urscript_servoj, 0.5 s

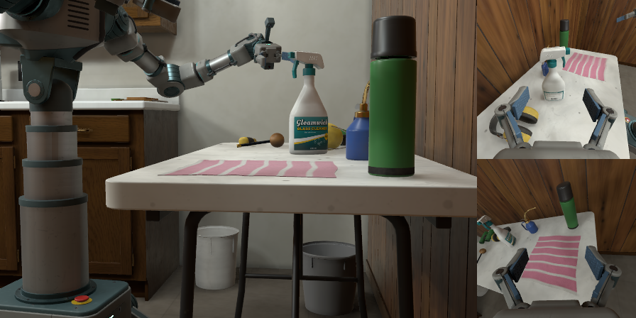R joints 35 112 -44 139 -4 -8 -61, 447 -327 1014, 83 41 -37, 31 -90 -30, 96. L joints 22 61 3 96 -60 68 -59, 523 359 1000, 48 -82 -32, -87 -49 -6, 92. Torso joints 286. Base. Camera 736 -1171 842, -22 97 -8, 98 22 0
servoj([0.6052, 1.9534, -0.7764, 2.4210, -0.0739, -0.1379, -1.0614]) # right
rq_move(0) # right
servoj([0.3927, 1.0636, 0.0470, 1.6805, -1.0502, 1.1805, -1.0228]) # left
rq_move(11) # left
set_torso([0.286])
set_base([0.000, 0.000, 0.0000])

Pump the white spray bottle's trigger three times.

servoj([0.6100, 1.9543, -0.7804, 2.4223, -0.0751, -0.1367, -1.0608]) # right
servoj([0.5514, 0.9547, -0.1940, 1.6953, -1.2278, 1.0462, -0.8737]) # left
rq_move(14) # left
set_base([0.000, 0.000, -0.0002])
